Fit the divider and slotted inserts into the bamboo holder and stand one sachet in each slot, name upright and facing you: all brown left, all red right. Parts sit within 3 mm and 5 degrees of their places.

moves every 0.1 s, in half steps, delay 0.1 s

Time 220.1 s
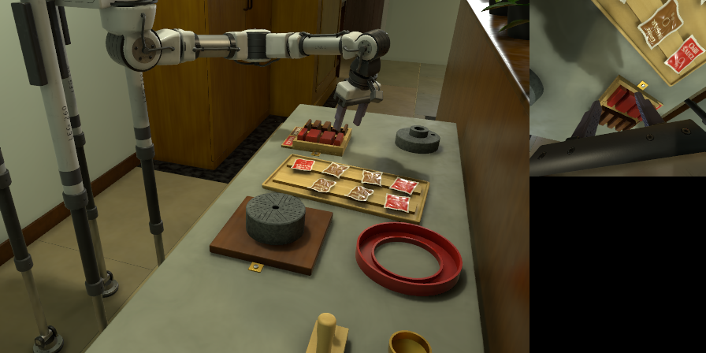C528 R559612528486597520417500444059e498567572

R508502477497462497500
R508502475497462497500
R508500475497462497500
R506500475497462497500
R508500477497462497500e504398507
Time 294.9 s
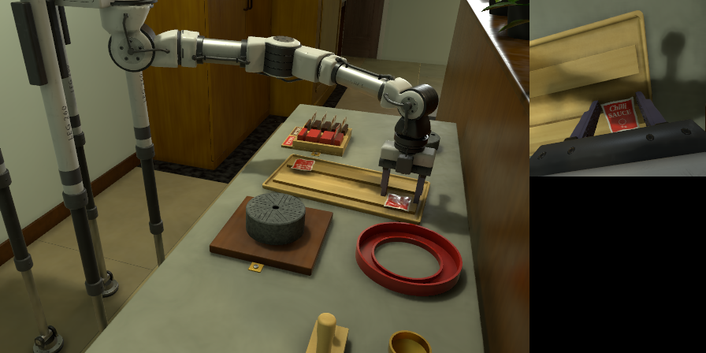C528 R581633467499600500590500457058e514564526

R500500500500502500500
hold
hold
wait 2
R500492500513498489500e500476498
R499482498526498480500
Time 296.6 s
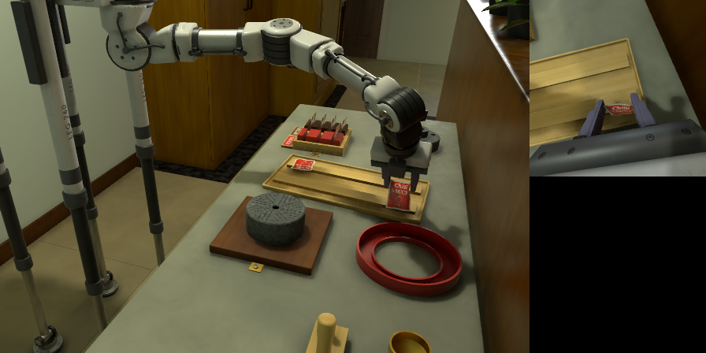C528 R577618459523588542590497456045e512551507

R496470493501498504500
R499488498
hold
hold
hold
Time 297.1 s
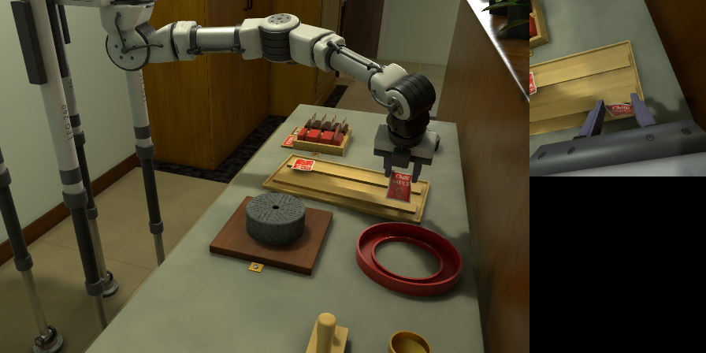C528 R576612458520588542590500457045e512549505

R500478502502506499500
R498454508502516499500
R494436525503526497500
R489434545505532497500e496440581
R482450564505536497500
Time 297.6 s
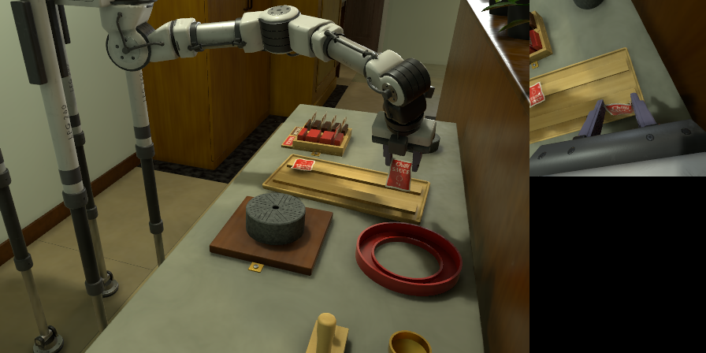C528 R576603461527587541584499445045e512540516

R477472577505538497500
R475490584505538497500
R474496586505536495500e471466616
R472500586505536495500e463470612
R470500585503538497500e458492617
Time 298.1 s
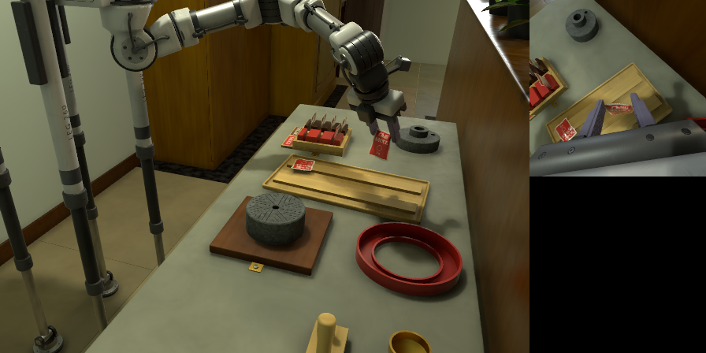C528 R569597482544584532560499420045e506530547

R471500583503538497500e453512622
R473500584503536495500e443510618
R473500584503536495500e431496610
R471500583501538494500e418492605
R471500583501538494500e409496601
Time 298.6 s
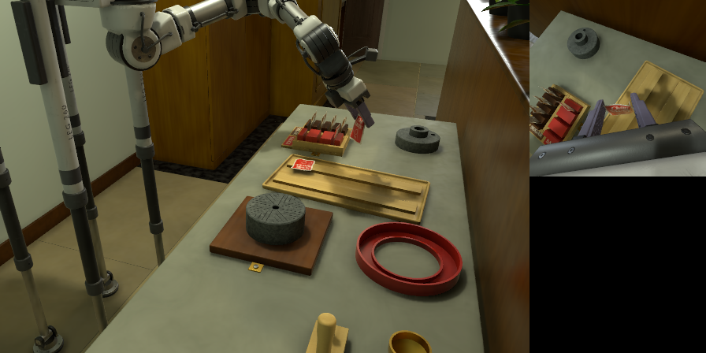C528 R562597504556581517529500404045e489530578

R471500583501538494500e399502596
R471500583501538496500
R471500583501536496500
R469502583501536494500e381510569
R469506581500538494500e381510556
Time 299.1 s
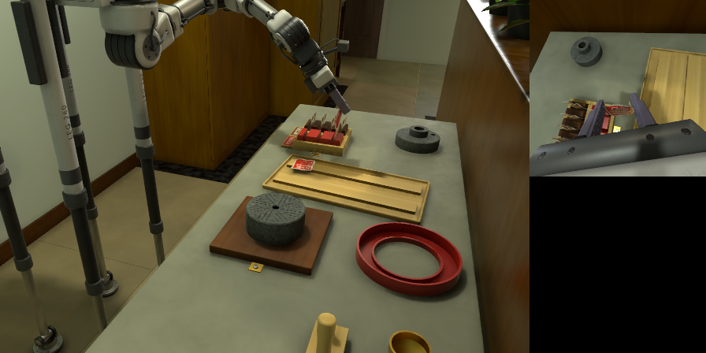C528 R554597526562578497495500400045e461532600

R472526571499536496500e398522544
R480546557499532496500e424532532
R488556532500520498500e462534519
R495550513e489534512
R499530504e501518504
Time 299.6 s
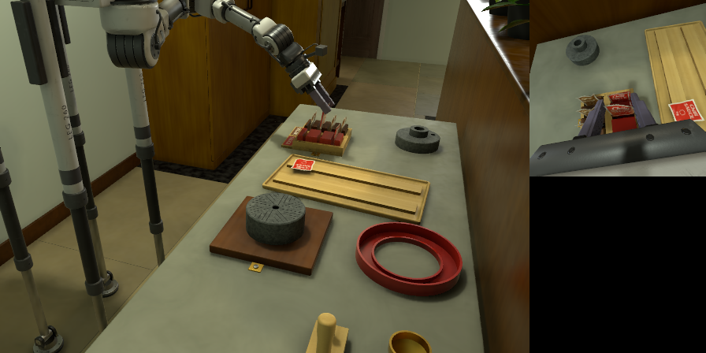C528 R548606540562576480469500405045e444540608

R500510502500500500500
R500500500
hold
hold
hold
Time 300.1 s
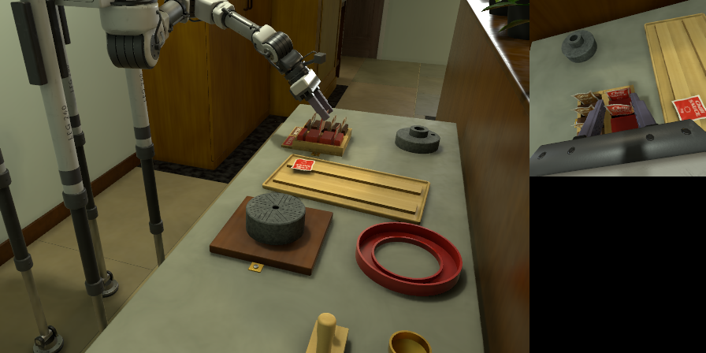C528 R548608540562575479469500405045e444541608

R496500507498500501500
R493502513496500501500
R498508510
R504512501
R507512498
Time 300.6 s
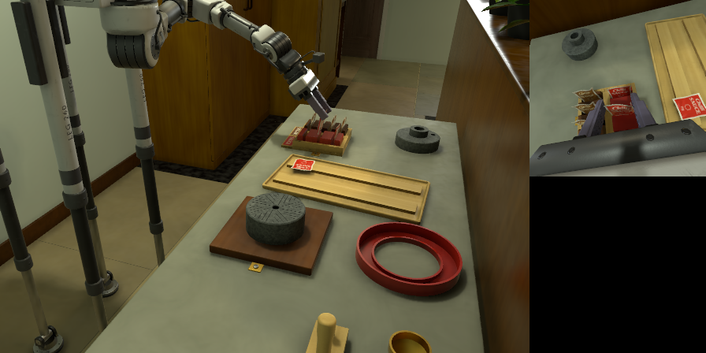C528 R548610542562575478469498405045e443542609

R505512497
R502512499
R502514499
R500518500
R500518500
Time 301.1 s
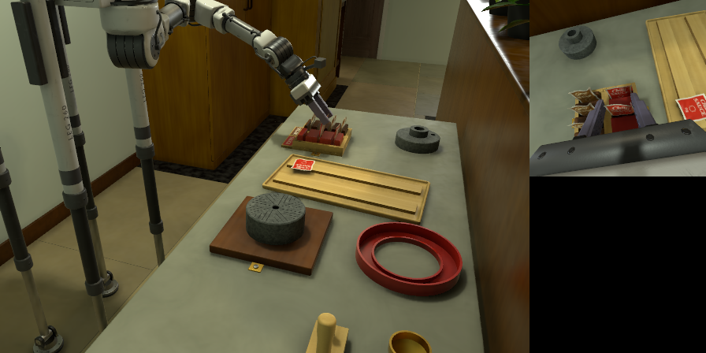C528 R549613541562575478469498405045e444545609

R500518502
R500516500
R500514500
R500510500
hold
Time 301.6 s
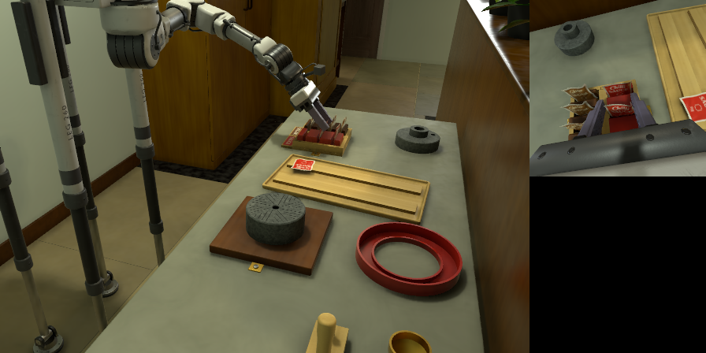C528 R549617541562575478469498405045e445548609

R500502500
hold
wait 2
R500500500500500502519
Re505490497
R500500500500500500500
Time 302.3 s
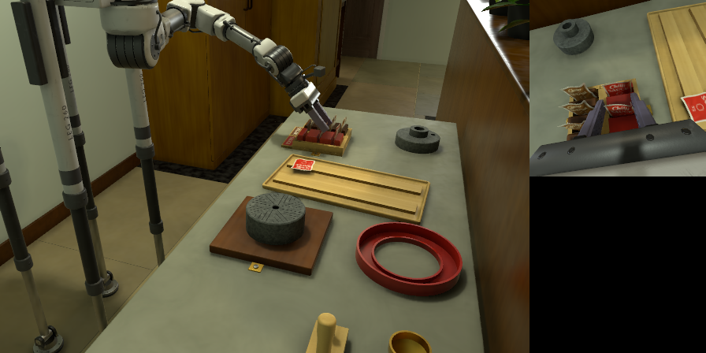C528 R549618541561576478469497405045e445548609

hold
hold
hold
hold
hold
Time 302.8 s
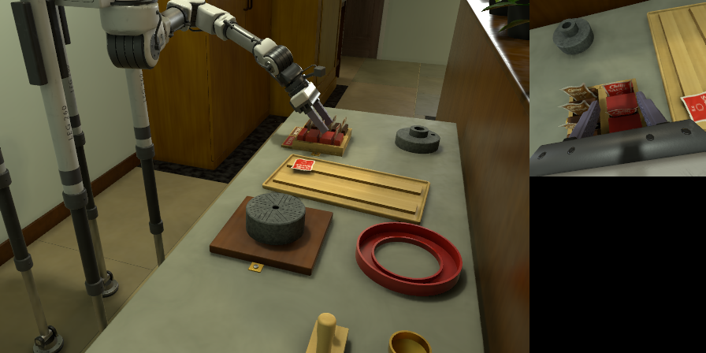C528 R549618541562576478469497405064e445548609

hold
hold
R499480498501504502500
R496462493501510504500
R492462483504520507500
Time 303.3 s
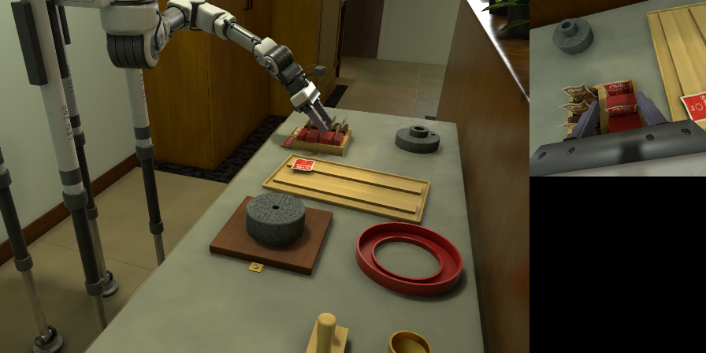C528 R548615541560576477467498406064e445543608

R488476474505528512500e517440484
R485488463507534514500e525454484
R481498460507534514500e526478488
R479502460507534512500e528492488
R479502460509534513500e529500491
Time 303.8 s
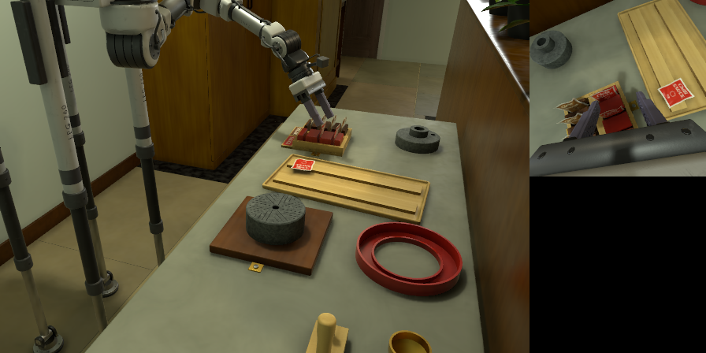C528 R544611533544584467444498417064e451533605

R479502462511534513500e533504490
R481502462512534511500e536502486
R481502462512534509500e537500485
R480502464512534509500e540500481
R480502464512534509500e540498481
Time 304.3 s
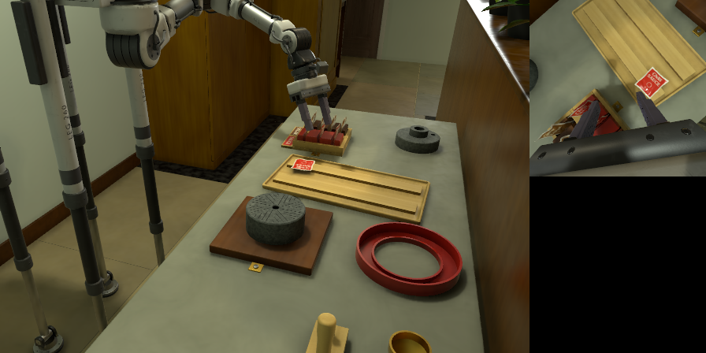C528 R539611523525591466421498439064e460534601

R482502465512534509500e540496479
R482502465515534508500
R482502465515534506500
R482500465516534504500
R482502466516532504500
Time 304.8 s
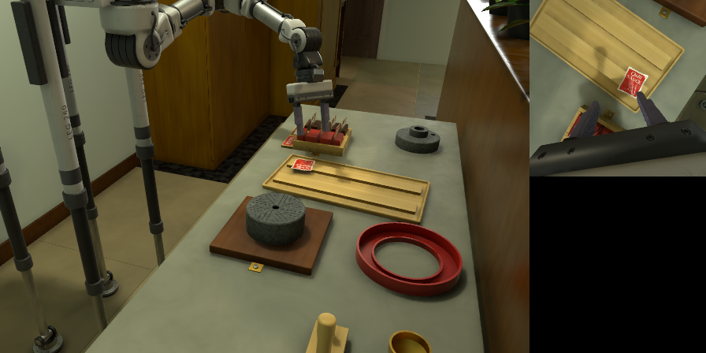C528 R534612514509596472406499466064e471532594

R482502466516532504500e539486469
R484504467516534504500e539486467
R484508467516534502500e540490465
R485514469516534500500e540494463
R488520474515534500500e538496462
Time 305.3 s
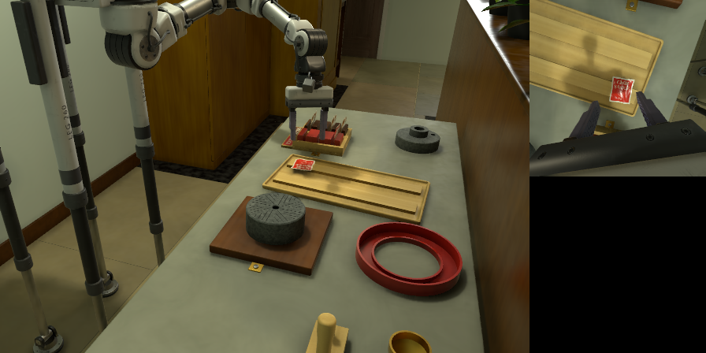C528 R529614505499599487400499499064e482530585

R491526479515534500500
R494532484515532498500
R494534490513530497500
R497534495509522496500
R499532498507514498500
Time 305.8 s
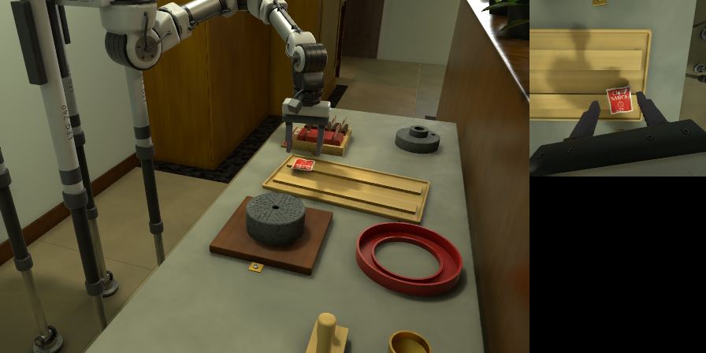C528 R527621501499600498403499525064e490531578

R500522500
hold
R500500500
hold
hold
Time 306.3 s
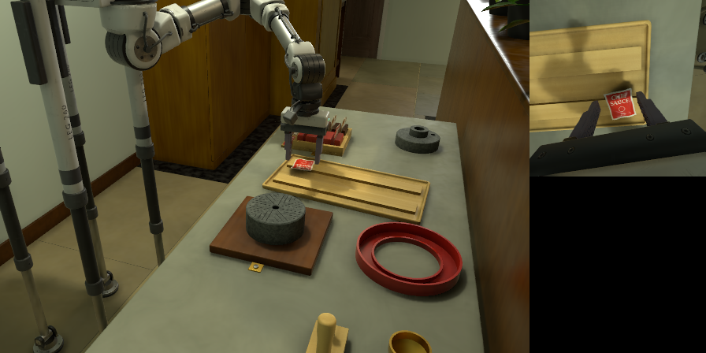C528 R527624501500600500404500529064e491533577

hold
R498512500e503502497
R499526498498498500500e505508497
R497530497
R498524500500498500500
R498516500
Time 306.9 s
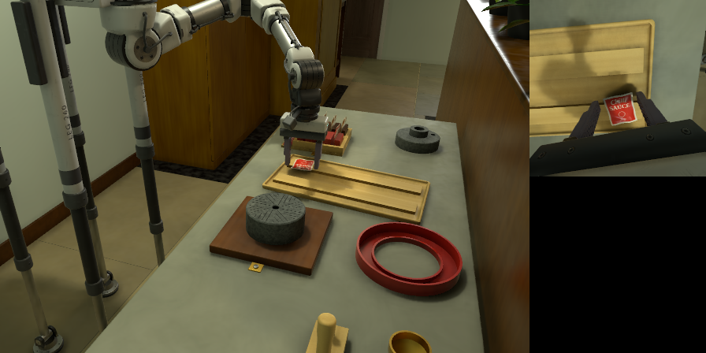C528 R527629501500600500404500528064e492535576

R500510500
hold
R500504500
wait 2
R500502500
R500500500500500502484
R500500500500502502500
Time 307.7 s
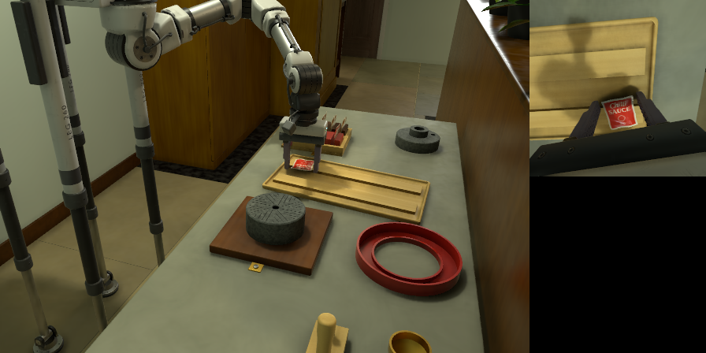C528 R526630501500600500404500528064e492535576

R500500500500502500500
hold
hold
hold
R500500500500500500497
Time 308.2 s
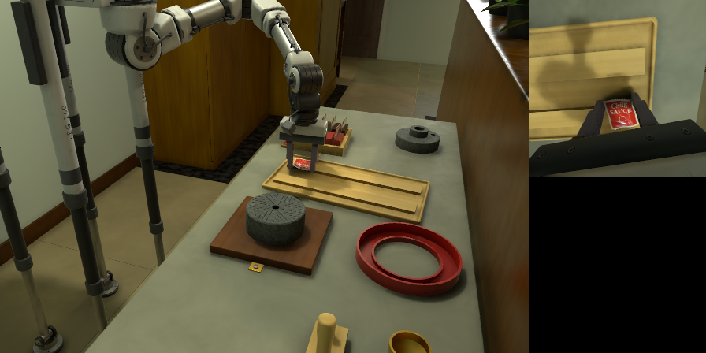C528 R526630500500600500404500528048e492535576

hold
hold
R498498500500508500500
R496498501500516500500
R496498501500520500500
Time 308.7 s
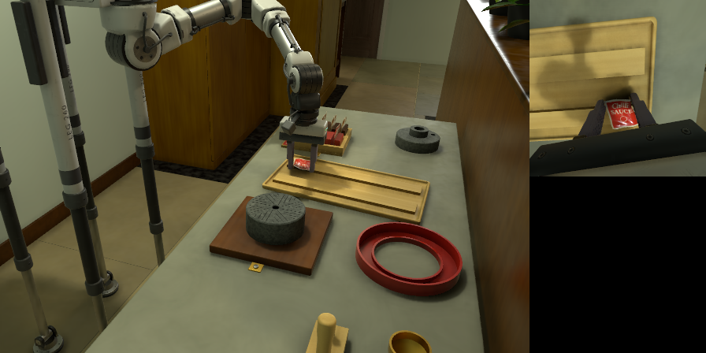C528 R526630500500600500405500532045e492536577

R496500499500518500503
R498500500500512500500
R500500500500504500517
hold
R500500500500500500500
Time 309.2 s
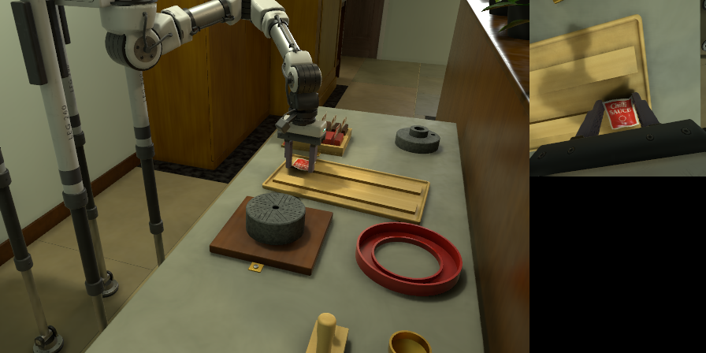C528 R526630501500600500409500542062e492536577

hold
hold
R500506500
R500512500
R500514500e503500497
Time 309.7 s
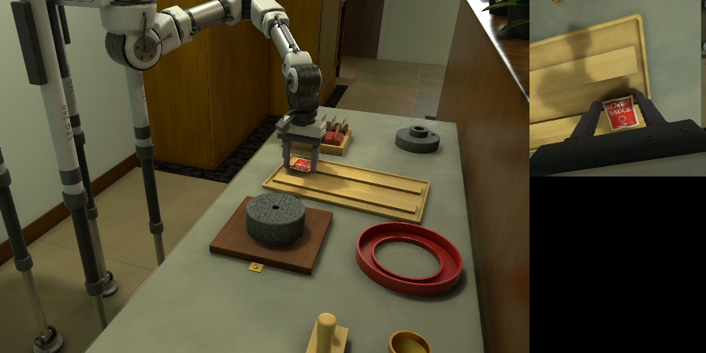C528 R525631500500600500409500542062e492537577

R500510500
R500504500
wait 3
R500500500500500500483
hold
R500500500500502500500
hold
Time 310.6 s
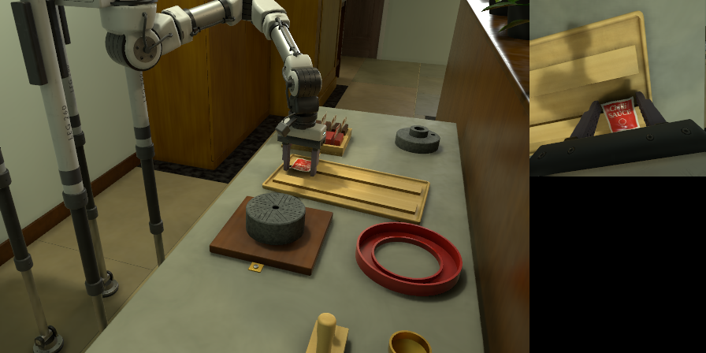C528 R525632501500600500409500542062e493536576

hold
hold
hold
hold
hold
R500492500487500509500
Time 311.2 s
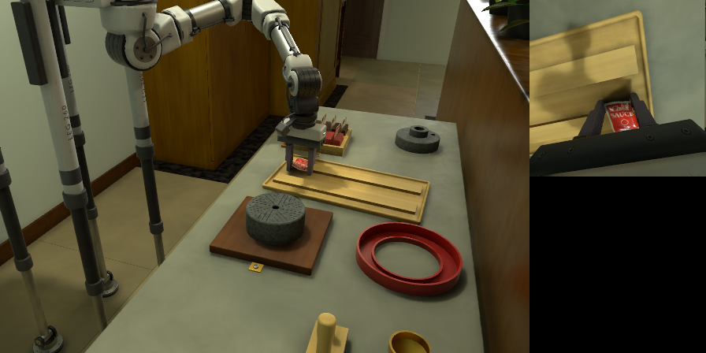C528 R525632500499600499410499543045e493537576

R501482502474500520500
R502476507467500525500
R504474509467500525500
R505472514466500520500e467546541
R508472518467500516500e468542535
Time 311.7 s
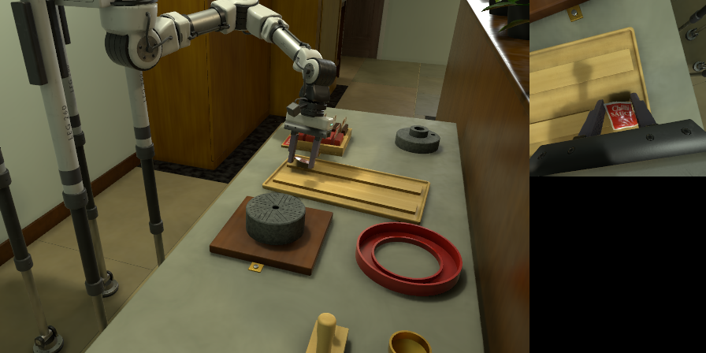C528 R526626502480594474410493544045e485547587

R509472521474500512500e472532528
R511472523483500508500e479518519
R509472523492500500500e482502514
R509468521495498495500e477488517
R508460517496496493500
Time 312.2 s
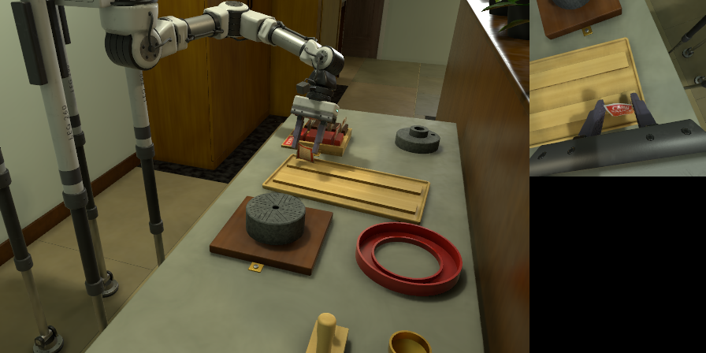C528 R529618508477589460410496544045e478551593

R505456512496496493500
R502472507
R501490502
hold
R500500500
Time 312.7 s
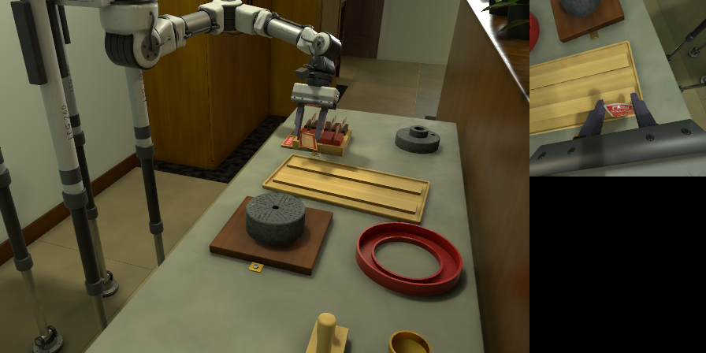C528 R530612510480589458410500543045e475549595

hold
hold
R502488500500490500500
R502474500498482501500
R503466503496472501500e474476514
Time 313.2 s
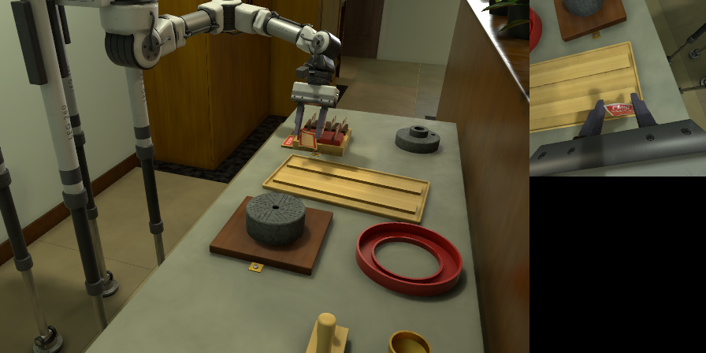C528 R530610510483588456407500537045e474547596

R503466505496466501500
R504468509496462501500
R505470512496462501500
R508472518494462500500e459476516
R507474522494462500500
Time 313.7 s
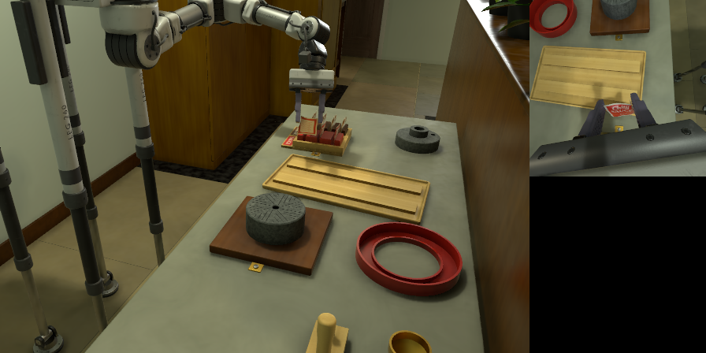C528 R532601513500586449400500500045e464541601

R507478529494462500500
R507484531494462500500
R508488533494462499500e453480513
R508492533494464499500e454476511
R508494535496464499500
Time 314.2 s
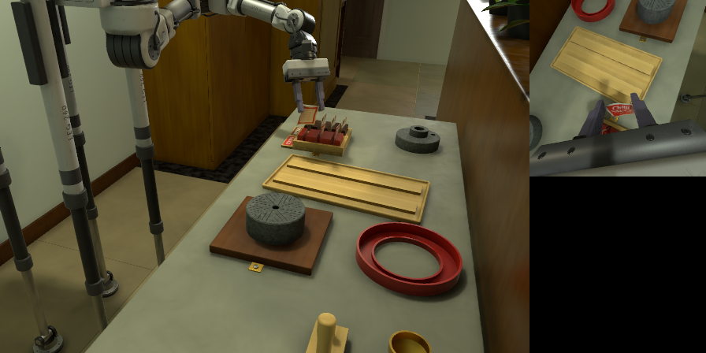C528 R533597521516583447405499469045e452536605

R507498537496462499500
R507500537495462497500
R509500537495462497500
R509498537497462497500e462486505
R507498537497462497500e464492505
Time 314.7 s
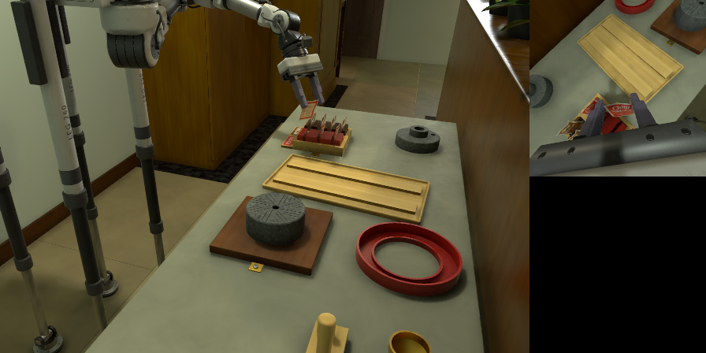C528 R536597530536581453421499439045e441531606

R507502537495462497500e465504508
R507506539497462497500e470502505
R507512537497462497500e474510506
R506516534497462495500e479506503
R507524531497462495500e490496499
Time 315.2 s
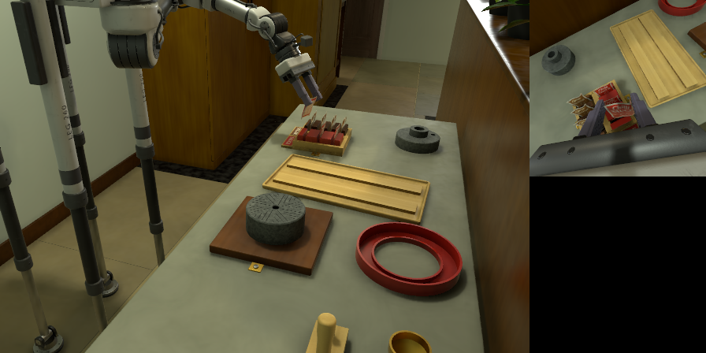C528 R538599540553578466447499415045e433532608

R506530526499466496500e498494500
R504538516499478498500e505510503
R500542506e507524506
R501528502
R500510502
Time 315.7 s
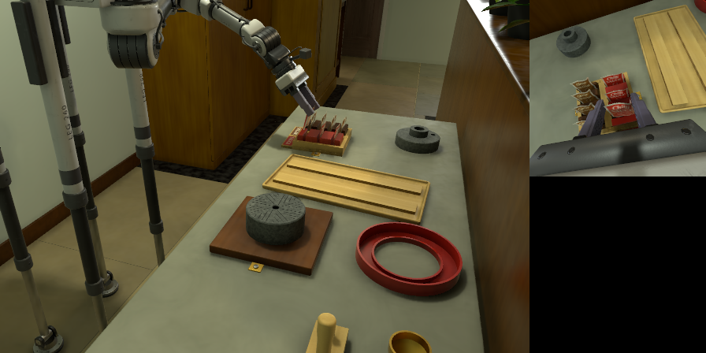C528 R538608544559577474462499408045e434535609

hold
hold
hold
hold
R503506505498502500500
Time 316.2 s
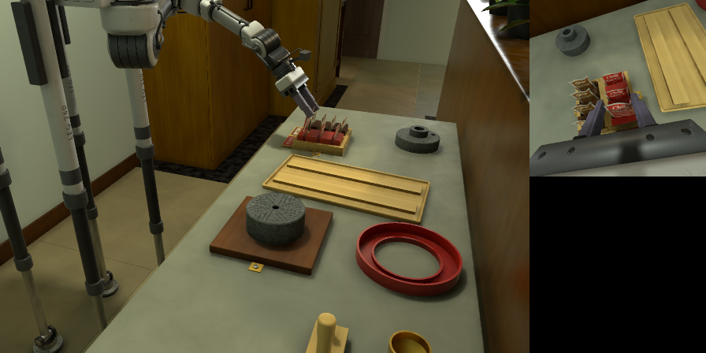C528 R538608544559577474462499408045e434535609

R506510508496504501500
R507514506498504501500
R508512502
R507512498
R505512497499500498500
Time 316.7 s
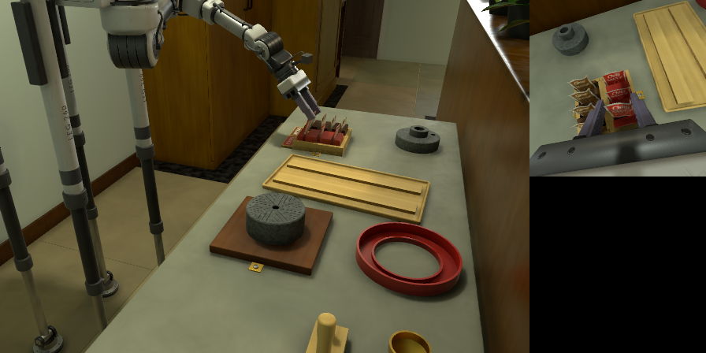C528 R540611545558576472459497409045e435537609

R500512500498500491500
R495512503495500486500e475534510
R493514502495500486500e470542511
R493516502495500486500e469550509
R496518501497500489500e476548506
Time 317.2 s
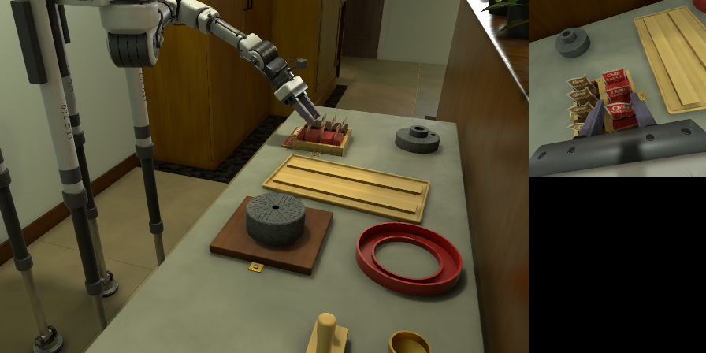C528 R539615545566568469459498409045e429547611

R496516501e484534504
R498512500e495518503
R500510500e500508502
R502506500e502504500
Re498504501
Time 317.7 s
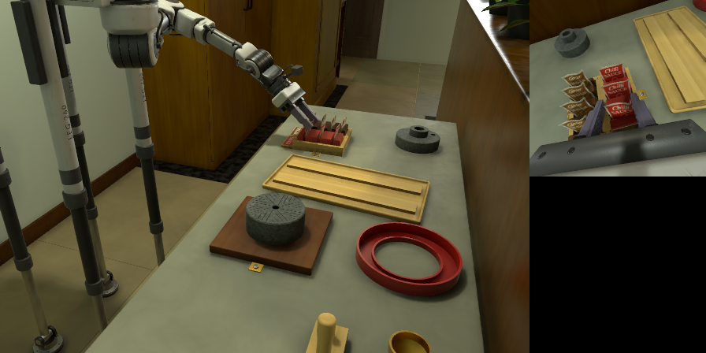C528 R539618545567567469459499409045e428552612

hold
hold
hold
R500500500500500500519
hold
hold
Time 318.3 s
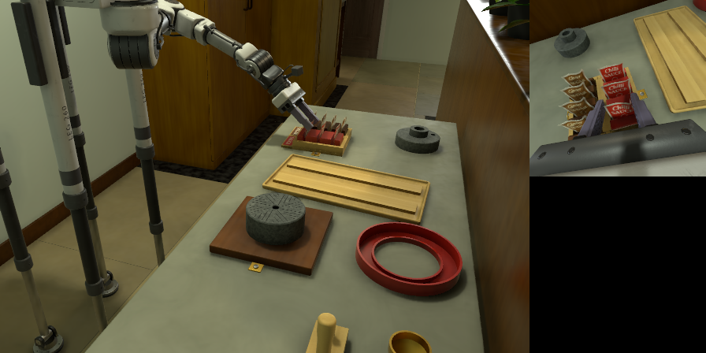C528 R539618545567567469459498409045e428552612

hold
hold
hold
hold
hold
